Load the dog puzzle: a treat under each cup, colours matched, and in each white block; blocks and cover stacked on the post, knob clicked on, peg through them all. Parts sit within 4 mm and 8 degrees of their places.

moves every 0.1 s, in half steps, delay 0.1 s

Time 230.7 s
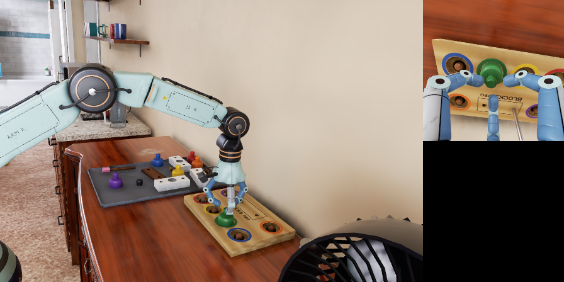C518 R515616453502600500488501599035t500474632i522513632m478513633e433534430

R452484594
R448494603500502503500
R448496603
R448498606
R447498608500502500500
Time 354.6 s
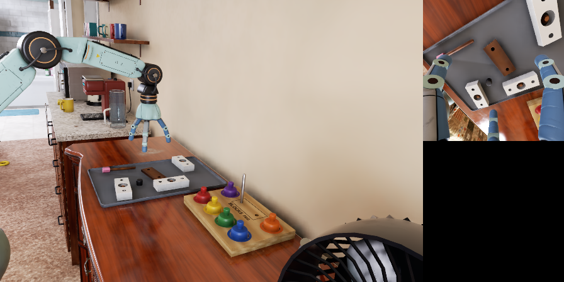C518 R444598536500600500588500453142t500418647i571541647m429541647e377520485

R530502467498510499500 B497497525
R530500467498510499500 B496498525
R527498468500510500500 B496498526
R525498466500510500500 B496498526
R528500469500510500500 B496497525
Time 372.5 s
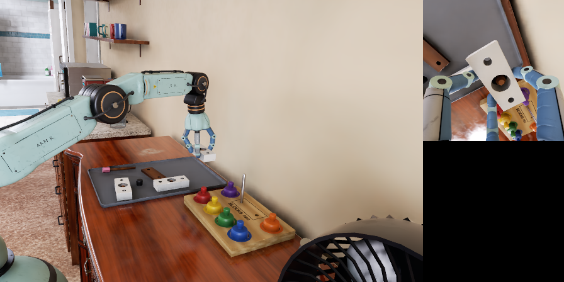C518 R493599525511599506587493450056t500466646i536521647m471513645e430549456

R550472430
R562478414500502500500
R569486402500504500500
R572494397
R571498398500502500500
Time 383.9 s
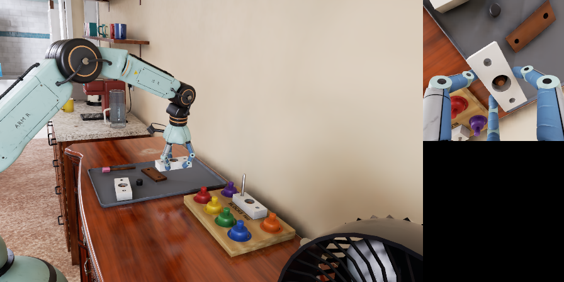C518 R473606509494599512553493584057t500466646i536521647m470516645e418522444

R551446468500506500500
R559458462500518500500
R566468455500536500500i485490496m509500498
R566482455500548500500
R561492458500552500500
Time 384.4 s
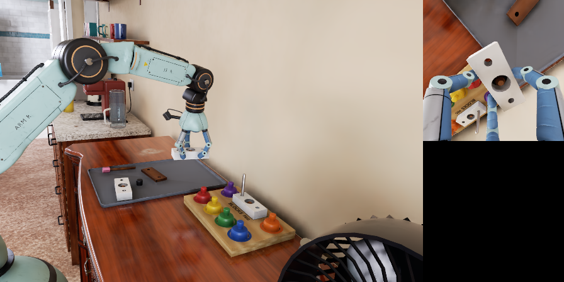C518 R488593499496599512569493572056t500466646i536521647m471514645e423522438

R555496464500552500500
R552498464498552499500
R551500466498552499500
R547500468500552500500i485489496m510501498
R550500467500554500500
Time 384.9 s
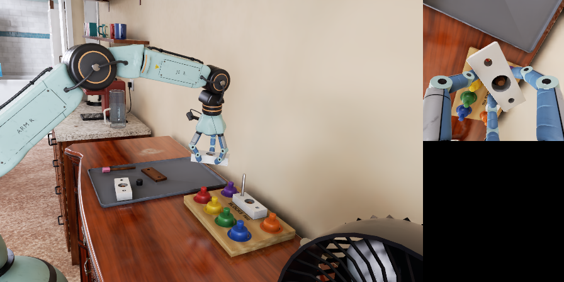C518 R503593489502599512595494530056t500466646i536521647m471514645e430524434

R550500467498552499500
R550500467500552497500
R551500466501552498500
R553500462500552500500
R557500460500552500500
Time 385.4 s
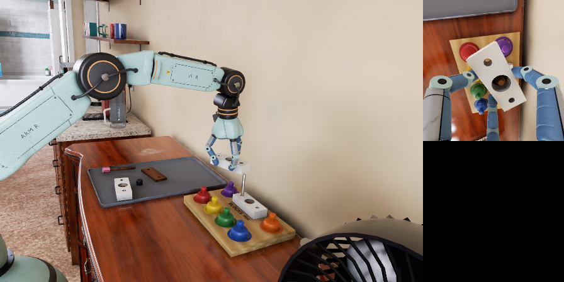C518 R517593480508599510598494480056t500466646i536521647m471514645e437528431

R556504462498546499500
R551504466498536499500
R540504473501524498500
R529506482501514498500
R516506489500506500500
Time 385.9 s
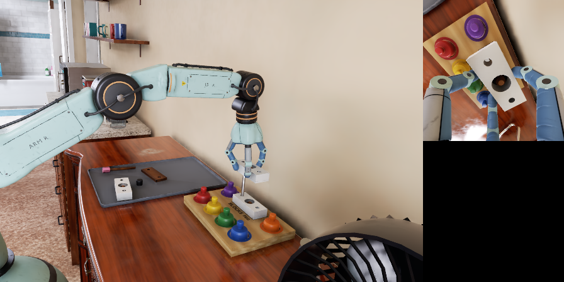C518 R531593471511599507585494448056t500466646i536521647m471514645e446538429

Ri485489496m510502498
hold
hold
Ri483491496m507497498
hold
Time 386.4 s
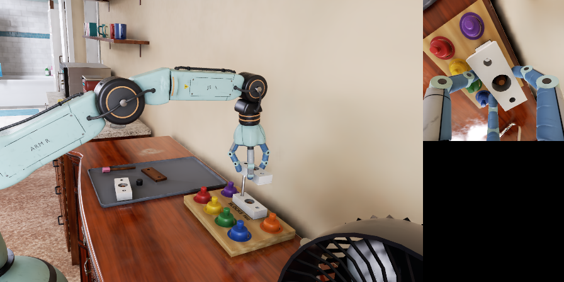C518 R532594470511599506585494447056t500466646i537520647m472515645e448541428

R499508502500502497500
R498516503501502496500
R496518502502500497500
R498518499
Ri485490496m509500498
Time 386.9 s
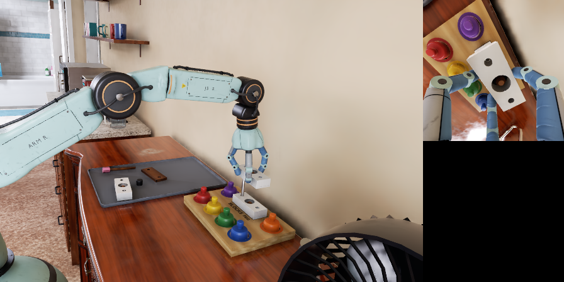C518 R532598470513599507584493446055t500466646i536521647m471513645e446538428

R500502500
hold
hold
R500518500
R500538500500498500500
R502552501i486489496m509501498
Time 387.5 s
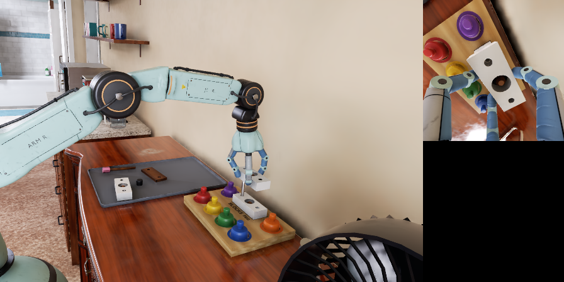C518 R532600470513599507584493446056t500466646i536521647m471513645e446537428

R502556501498496499500
R500548500
R498536499500498500500
R498524499
R500518500
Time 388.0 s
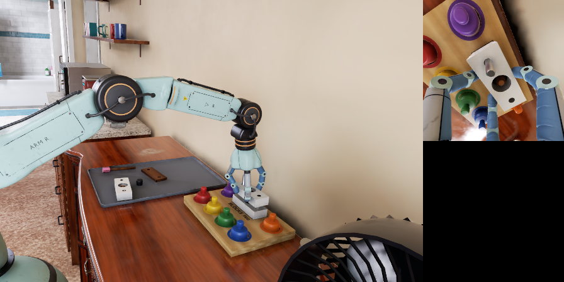C518 R532613470513599507586492449056t500466646i537521647m471514645e447539429

hold
hold
hold
R500500500t500505498i489491497m507500498
Rt500502500i496497500m502500500
Rt500499500i501501500m499501500
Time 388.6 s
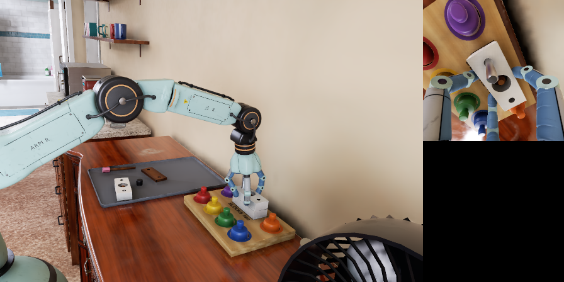C518 R532615470513599507586492449056t500466646i537521647m472514645e447540429

Rt500497500i502501500m497502500
Rt500495500i504502500m495503500
Rt500487500i508504499m488509500
Rt500489500i506503499m490507501
Rt500493500i500501499m494506501
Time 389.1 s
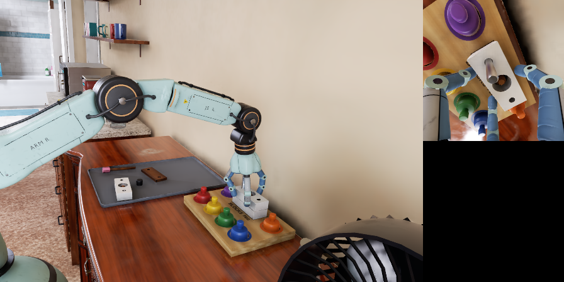C518 R532615470513599507586492449074t500457646i543525647m463520646e447540429

Ri496498500
hold
hold
R500488500t500494500i504503500m494503500
R500472500i505503500
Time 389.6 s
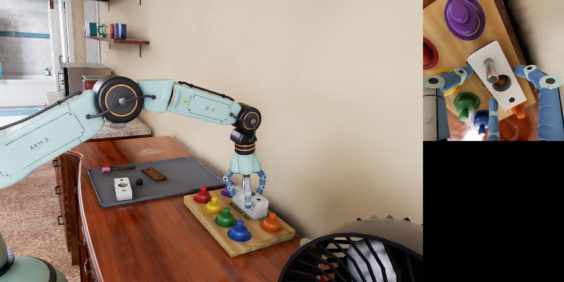C518 R532615470513599507586492449078t500453646i541524647m460523646e447540429

R497448500
R485432504
R453428512
R419434522
R394460528500502500500
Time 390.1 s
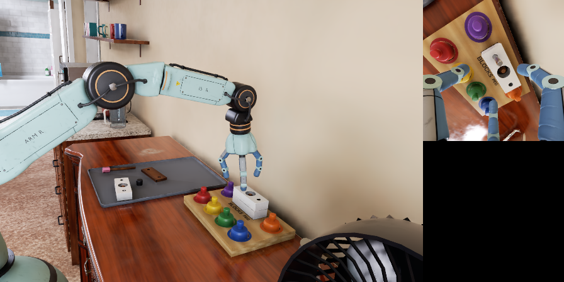C518 R525599472513599507586492449089t500447646i546526647m454526646e442532428

R382484531499504502500
R377496530499506502500
R377500530499506502500
R377500530499506502500
R379498532500506503500
